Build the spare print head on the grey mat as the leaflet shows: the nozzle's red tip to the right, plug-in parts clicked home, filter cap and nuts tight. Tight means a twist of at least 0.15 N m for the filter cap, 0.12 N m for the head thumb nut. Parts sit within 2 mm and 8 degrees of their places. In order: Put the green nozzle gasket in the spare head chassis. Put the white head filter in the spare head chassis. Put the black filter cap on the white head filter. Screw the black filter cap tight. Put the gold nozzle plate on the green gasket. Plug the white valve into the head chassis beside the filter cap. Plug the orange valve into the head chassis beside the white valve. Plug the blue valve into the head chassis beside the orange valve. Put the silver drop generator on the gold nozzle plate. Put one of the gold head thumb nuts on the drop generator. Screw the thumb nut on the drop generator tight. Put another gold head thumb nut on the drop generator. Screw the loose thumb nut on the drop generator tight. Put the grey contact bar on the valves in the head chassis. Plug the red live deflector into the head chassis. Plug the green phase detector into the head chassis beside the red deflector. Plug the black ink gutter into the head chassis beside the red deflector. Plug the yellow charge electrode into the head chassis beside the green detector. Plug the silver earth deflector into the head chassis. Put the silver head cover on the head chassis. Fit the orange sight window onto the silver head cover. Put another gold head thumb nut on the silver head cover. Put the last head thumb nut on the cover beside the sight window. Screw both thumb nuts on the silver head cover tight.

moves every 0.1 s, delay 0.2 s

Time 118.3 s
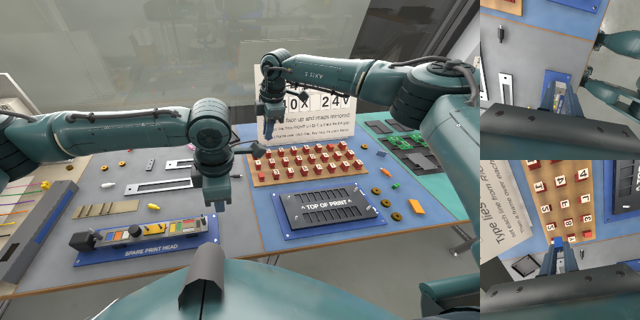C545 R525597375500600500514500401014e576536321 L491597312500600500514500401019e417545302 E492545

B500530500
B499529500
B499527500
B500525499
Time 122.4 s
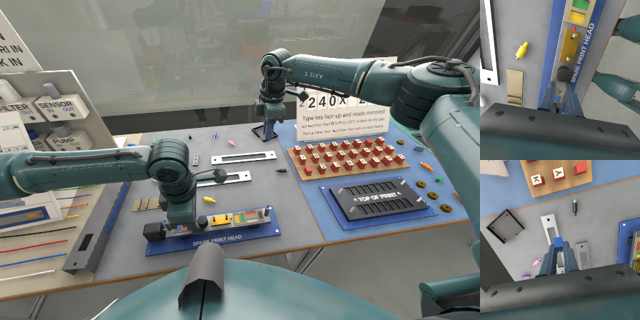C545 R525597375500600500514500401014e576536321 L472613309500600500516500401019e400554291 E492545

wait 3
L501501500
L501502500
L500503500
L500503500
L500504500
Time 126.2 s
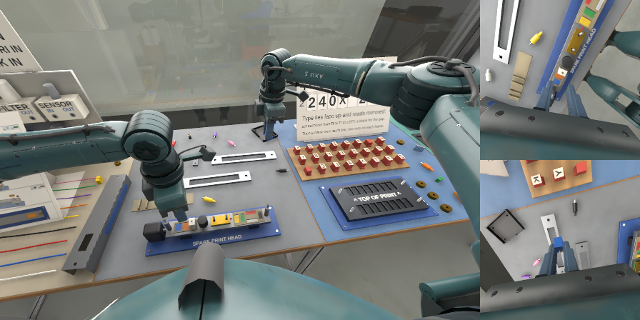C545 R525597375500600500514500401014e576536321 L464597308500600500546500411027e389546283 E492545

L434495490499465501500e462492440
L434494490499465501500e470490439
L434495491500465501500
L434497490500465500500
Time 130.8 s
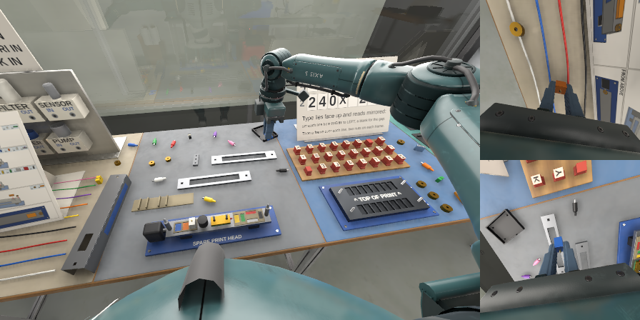C545 R525596375500600500514500401014e576536321 L337614291500600501525499597019e367542224 E492545

L542482527500531499500
L550489532500532500500
L552491534500533500500
L553490534500533499500
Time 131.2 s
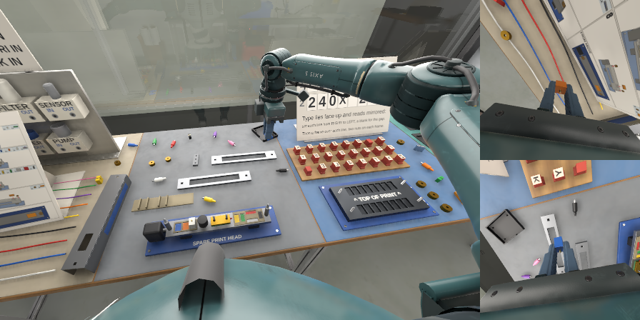C545 R525596375500600500514500401014e576536321 L353604301499600500565500576019e367542228 E492545

L554490534500533499500
L554490534500533500500e504503537
L553491532499533500500
L556491528500534499500
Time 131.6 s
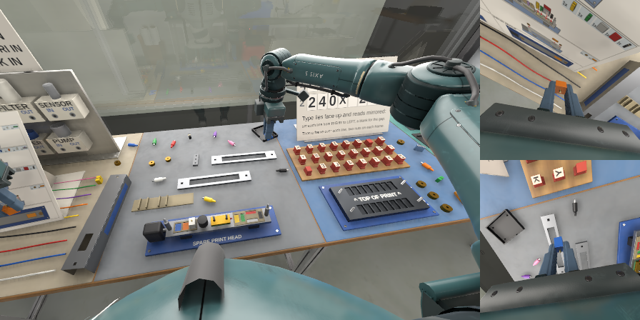C545 R525596375500600500514500401014e576536321 L374600314500600500592500540019e368545242 E492545

L559493520500535499500
L560495509500535500500
L562497499500535500500
L563498489500535499500e509499521
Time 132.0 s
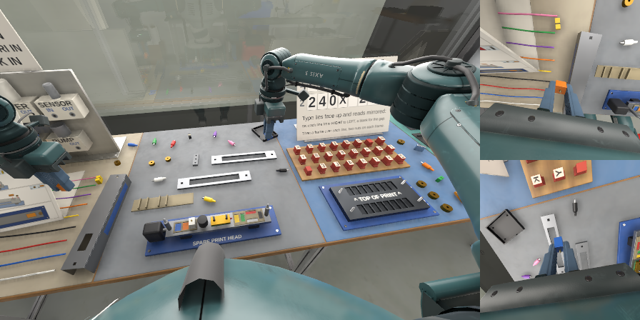C545 R525596375500600500514500401014e576536321 L399596325499600500599500487019e372546257 E492545

L561499484499533499500
L560500482499533499500
L560501481499533499500
L561500482500533499500
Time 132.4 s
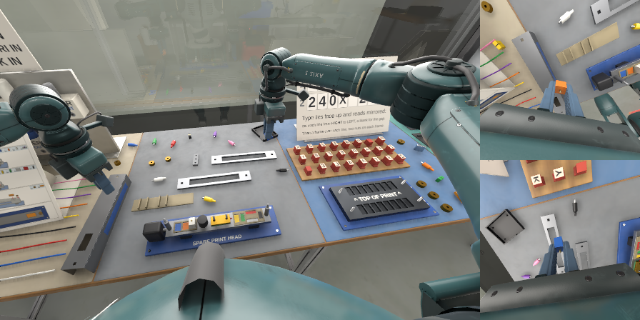C545 R525596375500600500514500401014e576536321 L427596320499600500579501438019e377547267 E492545

L560500482500532499500
L554502484499530500500
L546505487499526500500e527503529
L532512491500518499500e519504518
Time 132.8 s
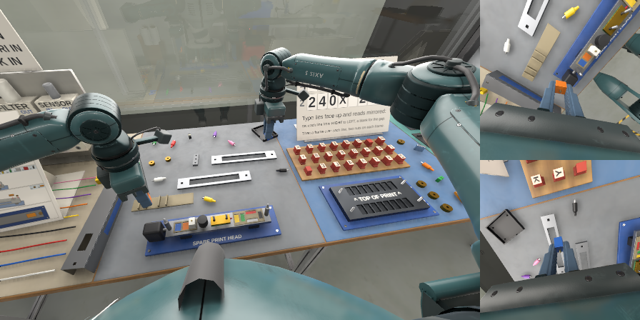C545 R525596375500600500514500401014e576536321 L457596311499600500534500406019e388549282 E492545

L519520494500510499500
L509525496
L503526499
L500523500
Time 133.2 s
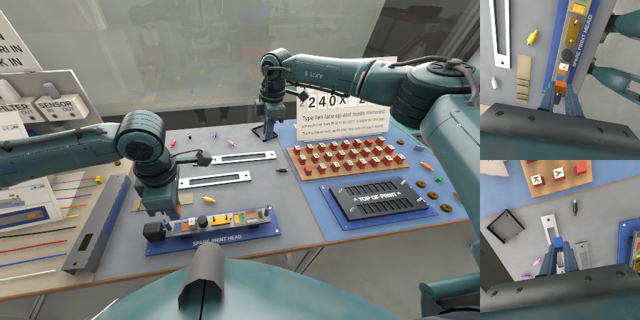C545 R525596375500600500514500401014e576536321 L467605308500600499516499401019e395553288 E492545

L499519500
L500512500
L500505500
hold
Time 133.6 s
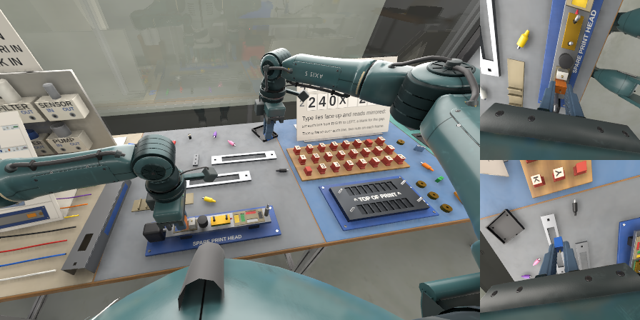C545 R525596375500600500514500401014e576536321 L467613308500600499516499401019e395558287 E492545

hold
L500500500
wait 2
L500502501
L500503501501500500500
L500504500
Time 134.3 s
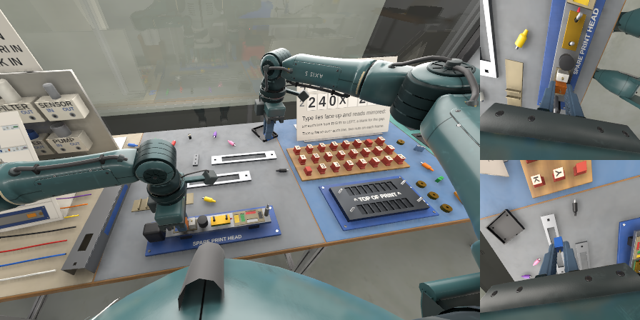C545 R525596375500600500514500401014e576536321 L467613308500600499516499401019e395558287 E492545

L499504500
L499504500
L500505500
L499507500500500500500
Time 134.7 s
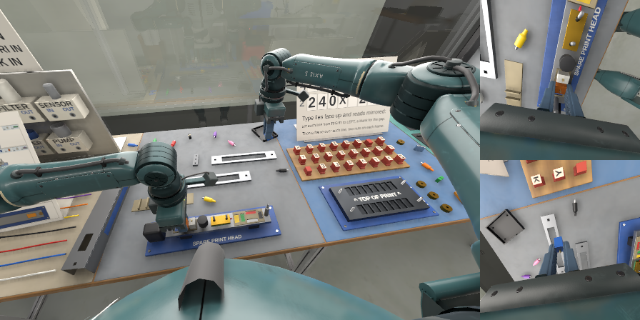C545 R525596375500600500514500401014e576536321 L467615308500600500516500401019e395559286 E492545

L499510500
L499512500
L499514500
L499514500
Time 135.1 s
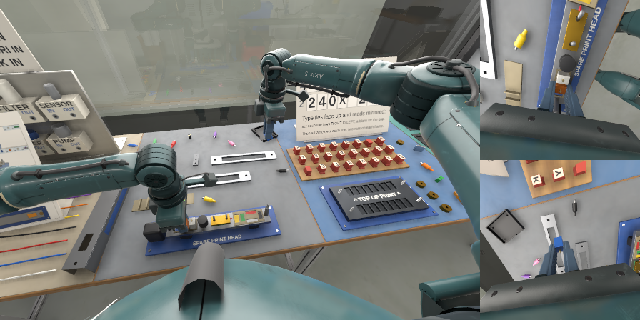C545 R525596376500600500514500401014e576536321 L467616309500600501516501401019e395559287 E492545

L499513500
L499510500
L499505500
L499502500
L499499500
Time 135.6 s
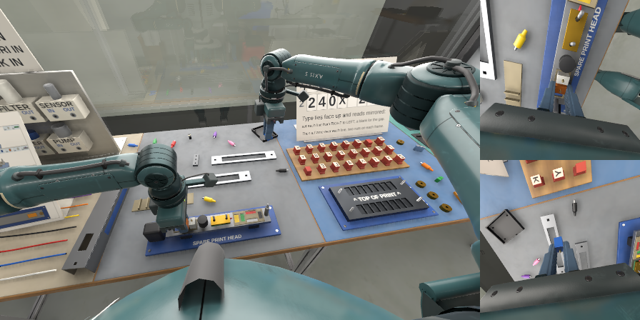C545 R525596376500600500514500401014e576536321 L467615309500600501516501401019e395559286 E492545

L499498500
hold
hold
L500500500500500500500
hold
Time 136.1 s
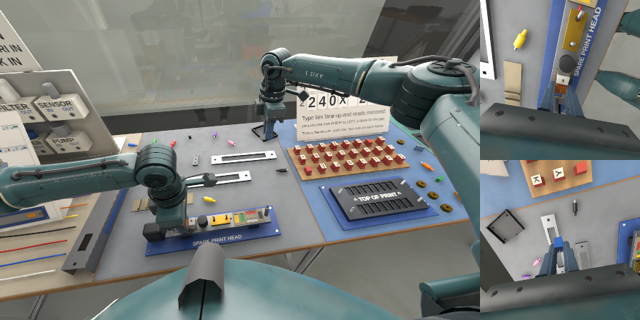C545 R525596375500600500514500401014e576536321 L467615308500600501516501401019e395559286 E492545

hold
hold
L500500500500500500510
L500500500500500500508
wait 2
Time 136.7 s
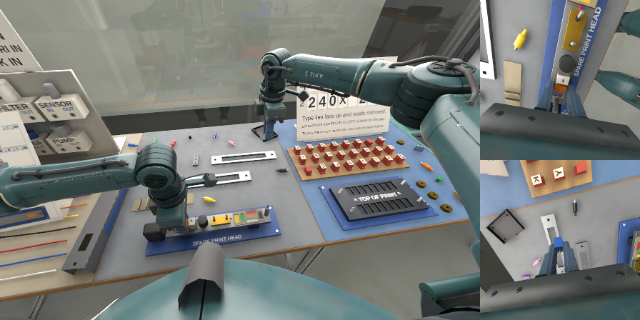C545 R525596375500600500514500401014e576536321 L467615308500600501516501401027e395559286 E492545

R499502495498495501500 L500495500
R497506482492482504500 L499482500
R496510471487471508500 L498469500500495501500
R496512466486466511500 L496462500500484501500
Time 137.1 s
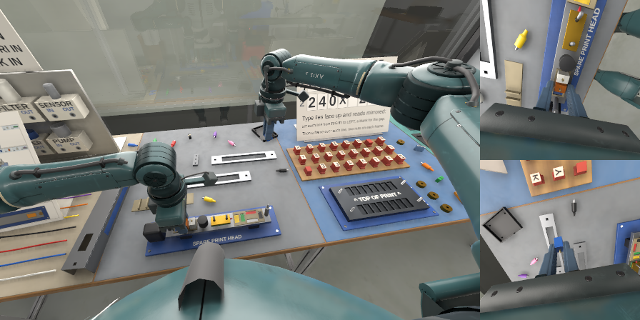C545 R524598370496600492532494406014e577537321 L467610308500600501517501401027e395557286 E492545

R496512464486464514500 L488466498500474500504
R495512463486464516500 L470482495500469500500
R495513465487466517500 L455495493499467500503
R496515472489470517500 L451500492499467500500
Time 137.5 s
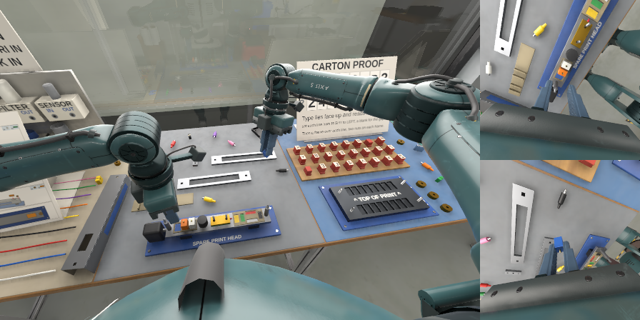C545 R522603356487594470574489434014e581544319 L460598307500600501549501413031e389552283 E492545

R498517480492478515500 L452501492500468500503
R499520487496489508500 L452502492500468500500
R499520493 L453501492500469500503
R499522497 L455501493500471500500
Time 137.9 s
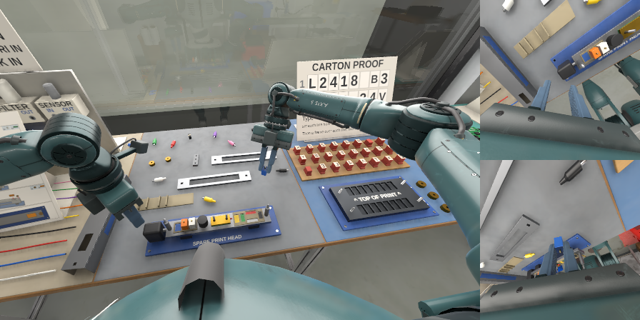C545 R521610347481586454593500462014e582552318 L438599304500600500585500448036e375550263 E492545

R500521499 L462501494500475501500
R500520500 L472501496500481501500
R500516501 L482501497500488500500
R500508500 L491500499500495500500
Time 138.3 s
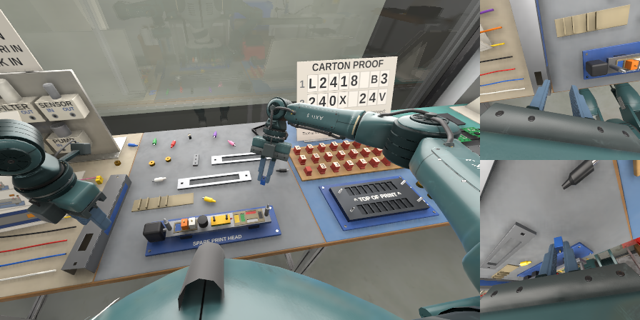C545 R521620346481586453593500462014e581557318 L421599301500600501599500484039e369547247 E492545

L498500500
hold
hold
hold
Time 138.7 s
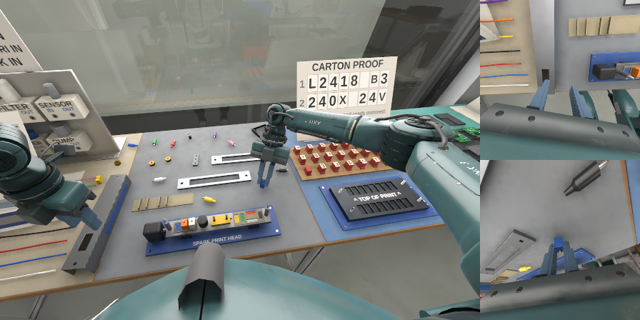C545 R521622346481587454593500462014e581558318 L419599301500600501599500488039e369547245 E492545

hold
R500501500
R500503501
R500504500500499500500
R500504500
R500504500
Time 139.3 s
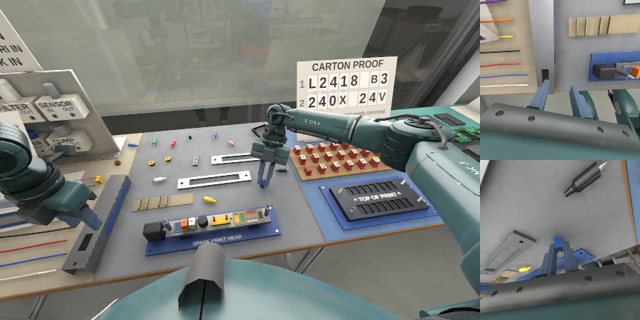C545 R521622346481587454593500462014e580558318 L419599301500600501599500488039e369547245 E492545

R500504500
R500500500
hold
hold
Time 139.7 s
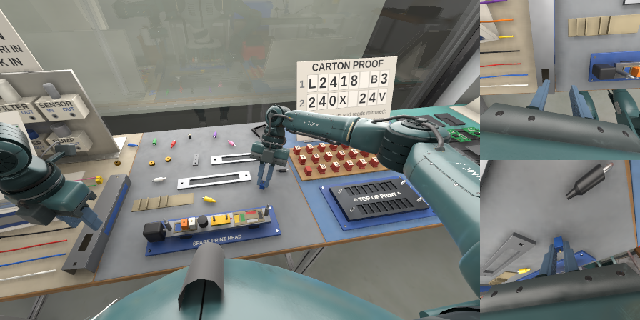C545 R521623346482587453593500463014e580559318 L419599301500600501599500488039e369547245 E492545

hold
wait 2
R500500500500500500514
hold
hold
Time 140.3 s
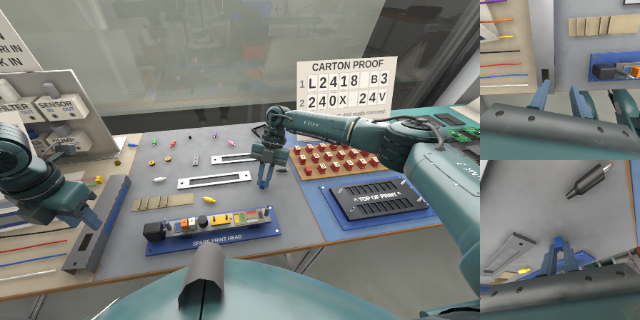C545 R521623346482587454593500463018e580559318 L419599301500600501599500488039e369547245 E492545

hold
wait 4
R502489503
R503478506
R503472507
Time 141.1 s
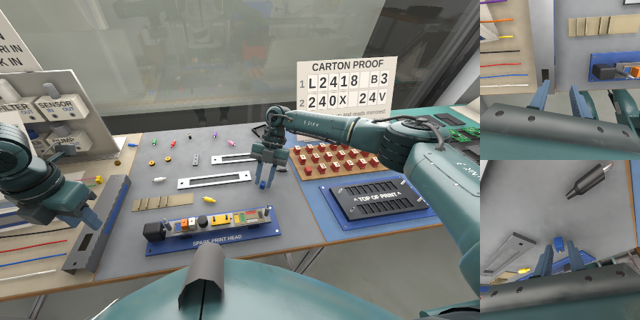C545 R521623346482587453593500463028e580558318 L419599301500600501599500488039e369547245 E492545

R502474506
R501484504
hold
hold
